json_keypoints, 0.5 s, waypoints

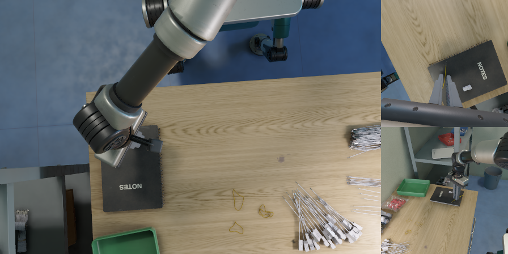R 578 -310 31, 4 7 -100, 82 -57 -1, 10. Camera 637 -187 918, -8 1 -100, 12 99 0
{"arm": {"points": [573.4, -318.7, 150.3, 566.3, -301.7, 30.8, 590.6, -318.4, 30.6]}}

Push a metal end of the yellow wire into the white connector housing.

{"arm": {"points": [549.6, -360.3, 129.4, 575.1, -290.6, 33.9, 600.5, -306.1, 34.0]}}
